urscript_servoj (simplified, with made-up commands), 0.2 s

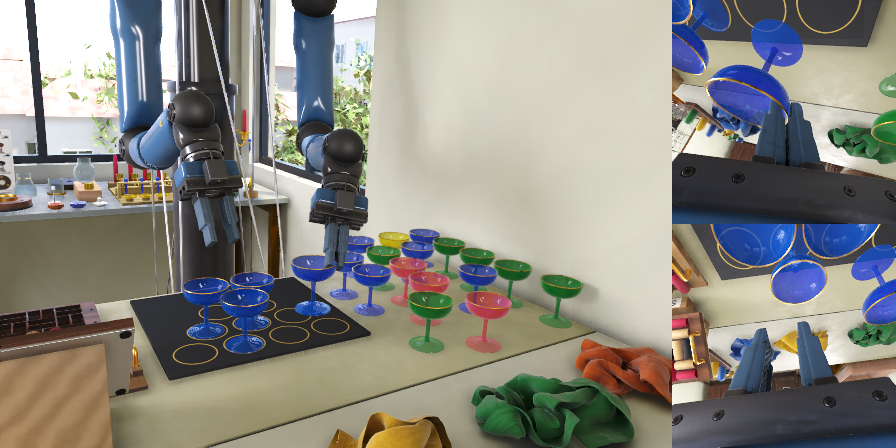R joints 0 -5 119 0 -81 0, 512 -215 842, 54 0 -84, 0 100 0, 28. L joints -24 12 88 10 -65 2, 579 -40 793, 46 -37 -80, 40 90 -19, 7. Torso joints 638. Base. Camera 1281 -541 1070, -79 56 -24, 57 82 4
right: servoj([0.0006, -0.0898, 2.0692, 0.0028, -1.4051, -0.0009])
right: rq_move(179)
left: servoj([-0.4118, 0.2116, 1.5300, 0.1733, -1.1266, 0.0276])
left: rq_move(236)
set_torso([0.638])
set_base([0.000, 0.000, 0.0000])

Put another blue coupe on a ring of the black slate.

left: servoj([-0.4514, 0.2130, 1.4990, 0.1749, -1.0912, 0.0372])
left: rq_move(254)
